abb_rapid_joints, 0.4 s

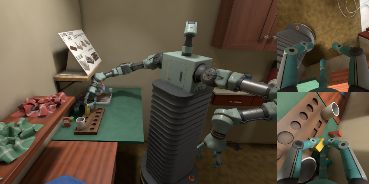R joints 39 62 -44 80 116 -52 28, 591 -396 912, 58 49 -65, 80 -45 38, 15, tips 0 -19 146, 9 5 144, -15 9 146. L joints 25 96 -53 138 95 -79 -50, 245 416 905, 0 0 -100, 50 87 0, 60, tips 0 38 146, 33 -19 146, -33 -19 146. Torso joints 410. Base. Camera 857 648 1511, -52 -74 -43, -82 57 4
T_ROB_R: MoveAbsJ [38.6,62.4,-43.6,80.5,115.9,-51.9,27.9], vmax, fine, tool0;
T_ROB_R: g_MoveTo 15.4;
T_ROB_R: Set_thumb [0.0,-18.8,146.2];
T_ROB_R: Set_index [9.5,5.2,144.0];
T_ROB_R: Set_middle [-14.7,9.3,146.5];
T_ROB_L: MoveAbsJ [24.7,96.5,-52.6,137.9,95.1,-79.4,-50.0], vmax, fine, tool0;
T_ROB_L: g_MoveTo 59.9;
T_ROB_L: Set_thumb [0.0,37.8,146.5];
T_ROB_L: Set_index [32.8,-18.8,146.5];
T_ROB_L: Set_middle [-33.1,-19.1,146.5];
Set_torso [409.6];
Set_base [0.0,0.0,0.0];

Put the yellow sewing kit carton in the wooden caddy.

T_ROB_R: MoveAbsJ [43.9,57.0,-41.5,65.9,131.7,-73.6,11.6], vmax, fine, tool0;
T_ROB_R: g_MoveTo 0.2;
T_ROB_R: Set_thumb [0.0,-15.3,144.9];
T_ROB_R: Set_index [10.1,5.8,144.0];
T_ROB_R: Set_middle [-10.6,4.0,143.6];
T_ROB_L: g_MoveTo 59.8;
T_ROB_L: Set_thumb [0.0,37.9,146.4];
T_ROB_L: Set_index [32.8,-18.9,146.4];
T_ROB_L: Set_middle [-33.2,-19.2,146.4];
